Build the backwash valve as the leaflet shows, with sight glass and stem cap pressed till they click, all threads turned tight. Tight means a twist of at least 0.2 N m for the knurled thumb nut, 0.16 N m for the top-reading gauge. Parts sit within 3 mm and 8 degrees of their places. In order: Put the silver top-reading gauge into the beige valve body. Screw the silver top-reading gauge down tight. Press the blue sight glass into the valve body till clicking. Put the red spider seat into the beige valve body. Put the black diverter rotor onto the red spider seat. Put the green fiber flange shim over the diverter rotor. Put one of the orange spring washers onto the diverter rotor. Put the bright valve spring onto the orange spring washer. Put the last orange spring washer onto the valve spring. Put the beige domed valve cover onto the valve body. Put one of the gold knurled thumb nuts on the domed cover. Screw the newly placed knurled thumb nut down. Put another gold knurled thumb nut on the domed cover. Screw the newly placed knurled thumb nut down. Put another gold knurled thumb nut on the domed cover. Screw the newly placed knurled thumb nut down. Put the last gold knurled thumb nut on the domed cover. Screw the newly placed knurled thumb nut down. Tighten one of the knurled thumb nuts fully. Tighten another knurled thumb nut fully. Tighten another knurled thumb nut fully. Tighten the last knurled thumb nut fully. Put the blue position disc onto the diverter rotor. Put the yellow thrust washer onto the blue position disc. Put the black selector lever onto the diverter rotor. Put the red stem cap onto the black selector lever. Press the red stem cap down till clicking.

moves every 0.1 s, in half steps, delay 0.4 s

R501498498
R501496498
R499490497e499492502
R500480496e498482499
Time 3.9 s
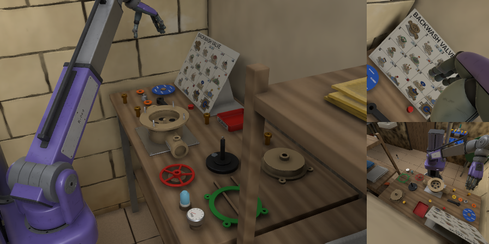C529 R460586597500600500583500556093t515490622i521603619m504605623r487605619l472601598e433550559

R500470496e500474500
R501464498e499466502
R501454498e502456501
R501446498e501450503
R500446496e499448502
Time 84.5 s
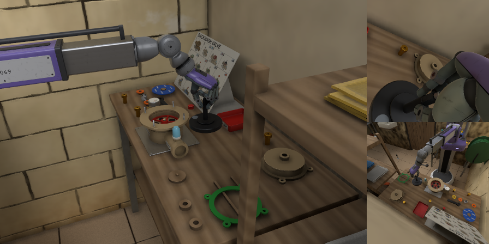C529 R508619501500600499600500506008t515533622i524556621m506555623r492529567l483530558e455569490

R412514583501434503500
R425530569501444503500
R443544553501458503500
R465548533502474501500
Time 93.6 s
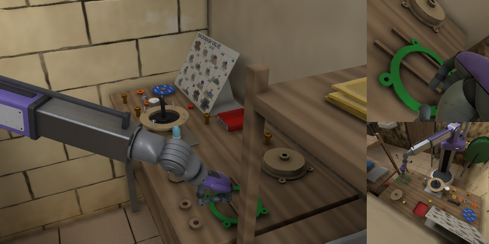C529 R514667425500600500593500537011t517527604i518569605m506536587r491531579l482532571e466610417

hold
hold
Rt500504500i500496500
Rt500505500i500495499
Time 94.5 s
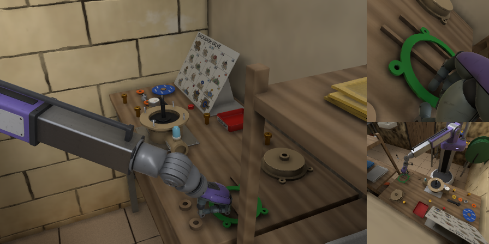C529 R514673425500600500593500537005t517531604i518565605m506536587r491531579l482532571e466615417

Rt500504500i500496499
Rt500504500i500496499
Rt500504499i501496499
Rt500501499i500499500r500500499
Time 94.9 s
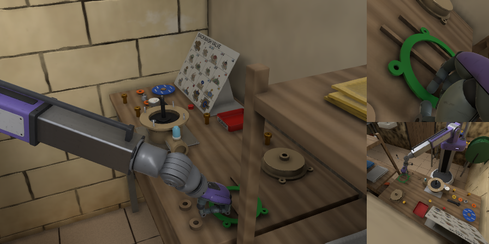C529 R514673425500600500593500537000t517533604i519559604m506536587r491531579l482532571e466615417

Rt501503497i501496498m500499498r500499497l501500498
Rt501506496i501494496m500498496r500499496l502499496
Rm500498496r500499496
R498494499m500498496r500499496l502500496
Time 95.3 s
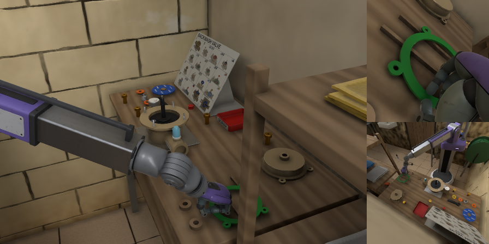C529 R514673425500600500593500537000t517535605i519557604m506536587r491531579l482532571e466615417

R498490499m500498496r500499496l502500496
R497478501m500498496r500499496l501499496
R499466502m500499496r500499496l501499496
R492454514m500499496r500499496l500499496
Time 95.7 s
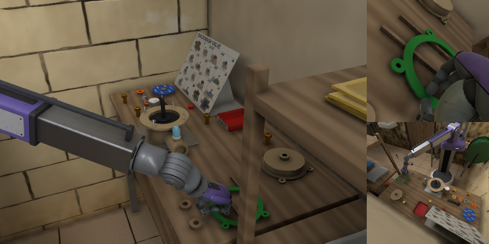C529 R514673425500600500593500537000t518535605i519558604m506534583r492530575l483531566e466615417

R480446535m500499496r500499496
R466442559501500498500m500499496r500499496l500500498
R456436581t499504497m500499496r500499496l501501498
R446436599
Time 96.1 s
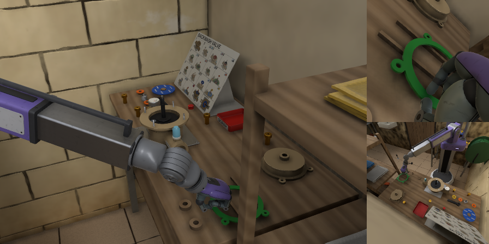C529 R514667425500600500593500537000t518536604i519558604m507533578r492529570l484530561e466610418

R442440603m500500497r500500497l500501499
R441444605503500499500
R440446607
R439446609501500498500i502492495m500501498r500501497
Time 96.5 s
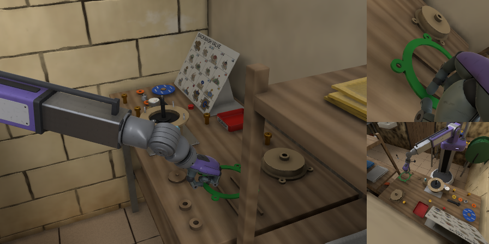C529 R505654441501600500593499537000t518536604i519558604m507531573r492528567l484530558e456599432

R439448609
R439448609503500499500
R439450609503500499500
R441452610
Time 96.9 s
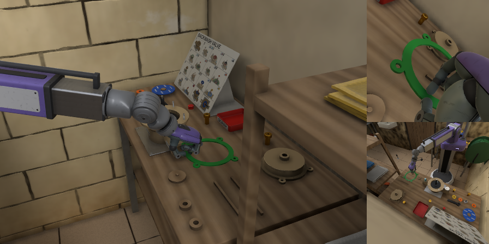C529 R493643463502600500593498536000t518536604i519558604m507532571r492528565l483531557e443590450

R440456611
R438458612501500498500
R439460611
R438466612503500499500
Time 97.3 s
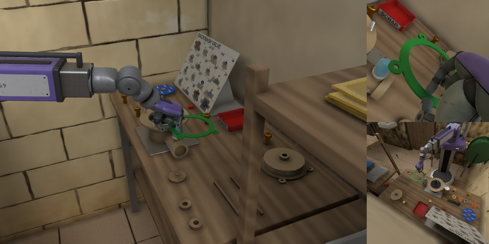C529 R481633485503600500593497536000t518536604i520558604m507533570r492529564l483531557e430582468

R437476614503500499500
R442500603
R452534586t500503498i501492494l501500500
R470562557
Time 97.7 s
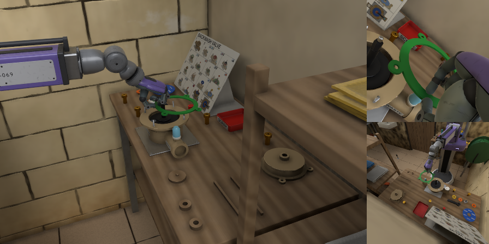C529 R469625508504600500593496536000t518536604i520558604m507533570r492529564l483531557e419576487

R486572526
R496564505
R499546497
R500526496
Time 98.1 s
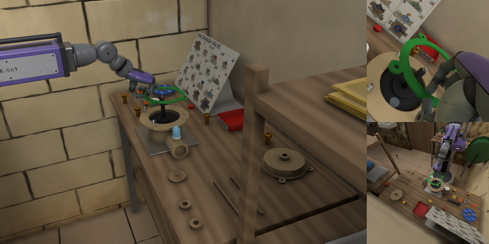C529 R459631526505600500593496536000t518536604i520558604m507533570r492529564l483531556e410580501

hold
hold
R501498498501500498500
hold
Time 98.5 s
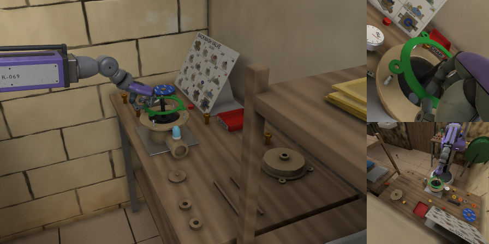C529 R459641527504600501593496536000t518536604i520558604m507533570r492529564l483531556e410588501

hold
hold
hold
hold
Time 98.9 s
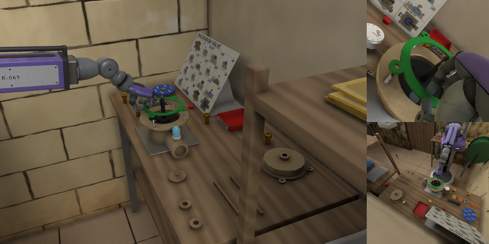C529 R459641527505600501593495536000t518536604i520558604m507533570r492529564l483531556e410589501

R499500497
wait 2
R501498498
hold
R501500498500498500500
R500506496501494503500
R501514494501490503500
R502518495501492503500
R502520496
R501522498
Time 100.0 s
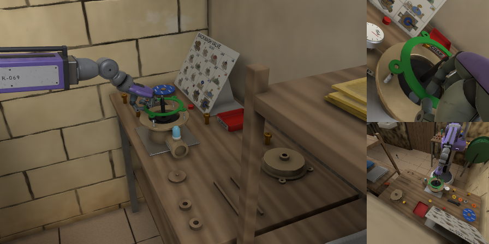C529 R459642527505600501593495537000t518536604i520558604m507533570r492529564l483531556e411589500

R499526497
R499528497
R499524497
R499514497
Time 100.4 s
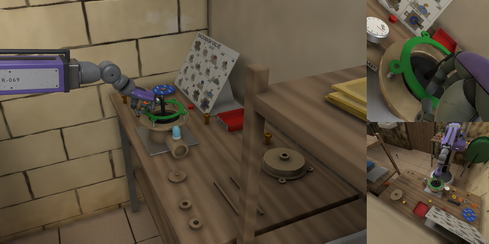C529 R459646526503600502591496541000t518536604i520558604m507533570r492529564l483531556e412592499

hold
R500500500
hold
hold
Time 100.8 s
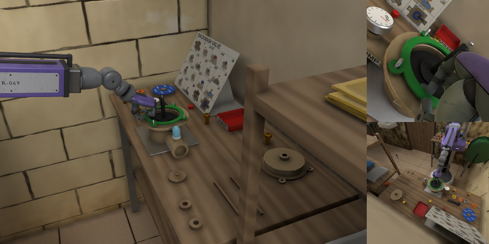C529 R459651526503600502591497541000t518536604i520558604m507533570r492529564l483531556e412596499

Rt500501499i501496497r500500499
Rt500500501i500500501r500500501
Rt500499500i500501500r499500500
Rr500500499
Rt500498500i500502500r500500499
Rt500498500
Rt500495501i499505501m500500501r500500501l500500501
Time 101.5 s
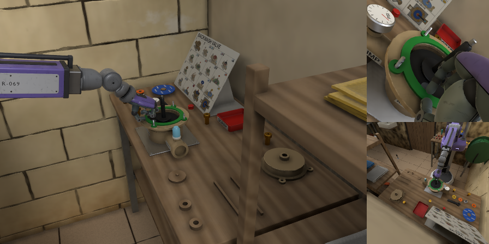C529 R459652526503600502591496541000t518535605i520558604m507533570r492529565l483531556e412597499

Rt500493501i499508501m500501508r499501505l499500505
Rt500495501i498507501m500502509r499501506
Rt500497499m500502509l500501509
Rt499499499i499501500m500503508r500500506l500500505
Rm500501503r500500505l500500506
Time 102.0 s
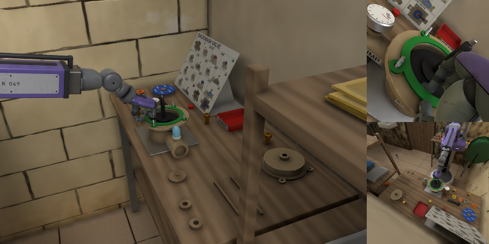C529 R459652526503600502591496541003t518531605i519564605m507533572r492529566l483531558e412597499

R499492497m500501503r500501504l500500505
R499480497m500501503r500501503
R499458497
R500434500r500501502l500501502
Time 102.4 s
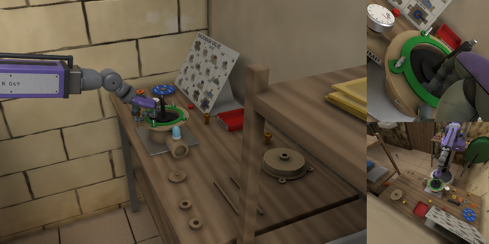C529 R459652526503600502591496541009t517528604i518568605m507535582r492530574l482531565e412597499

R500418500m499500502
R501414498
R499426497l500501501
R499446497
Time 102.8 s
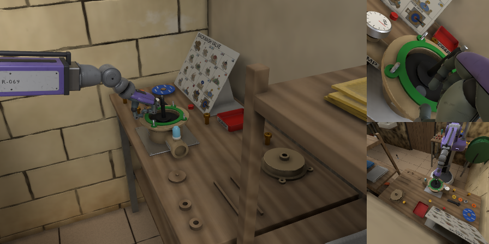C529 R459644526503600502591496541009t517528604i518568605m507536585r492531577l482531569e412590499

R500468500
hold
hold
hold
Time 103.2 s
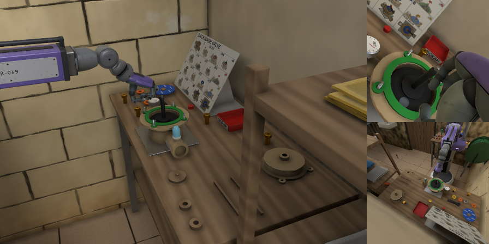C529 R459629526503600502591496541009t517528604i518568605m506536586r492531578l482532570e411579499

R499498497
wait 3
Rt501500501i500501502m500501501
Rt501494506i499509509m500506511
Rt501482515i500521514m499524528
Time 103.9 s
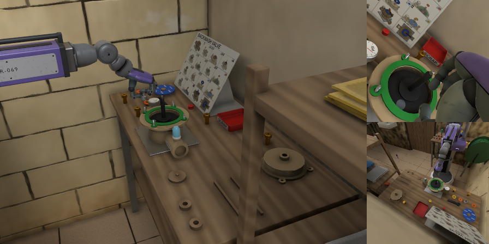C529 R459628526503600502591496541009t517528604i518568605m506536586r492531578l482532570e411577499

Rt501470517i503530512m498545534
Rt498469511i506526505m500555525
Rt499480504m502547510
R499498497t499489500i504506499m502528501
Rt499496499
Rt498498500
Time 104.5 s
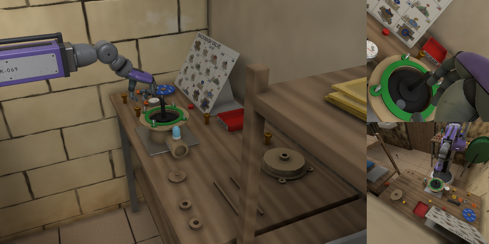C529 R459628526503600502591496541060t519506621i519593621m504567618r492531578l482532570e411577499

R498492504500498500500t498504500i500497501m500496500
R497480512t499507500i500494502m500491500
R493478534500496500500t499510500i500491503m500489500
R486484569499492502500t500511500i500490503m500489500
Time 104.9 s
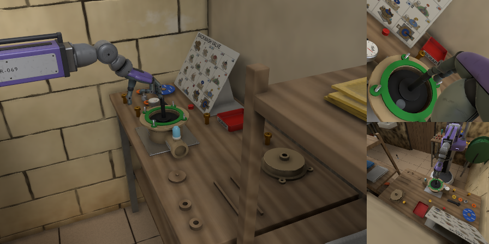C529 R459627526503600502591496541093t517490622i524603619m506604623r492531578l482532570e411577499

R481496599499488502500t500511500i500489502m500489500
R478510615500486500500t500511500i500489501m500489500
R476524621500484500500t500510500i500493501m500490500
R477530623500484500500t500507500i500495500m500495500
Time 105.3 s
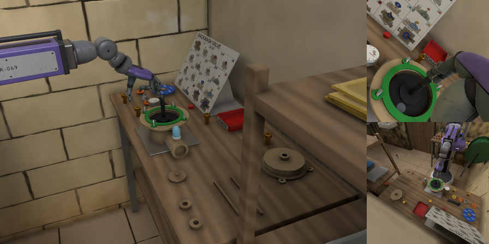C529 R458624531503600502590497543082t515498622i524596621m506595623r492531578l482532570e411574504

R478532622502486501500t500505500i500496500m500497500
R478536622502486501500t500499500i500499500
R477538619502486501500t500499500i500498500
R477540619501484503500i500502500m500499500
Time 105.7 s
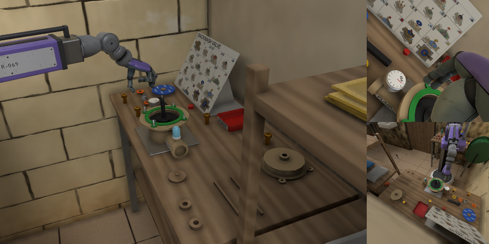C529 R454627554502600501586498552057t515511622i524584623m506582623r492531578l482532570e411577523

R477540619501484503500t500507499i500497500m500495499r500499498l501500499
R477538617500486500500t500501500i500502500m500499500r500500499l500500501
R477540617500486500500t500501500i500498500m500501500l500500501
R477540617502486501500t500507499m500498500r500500499l501500500
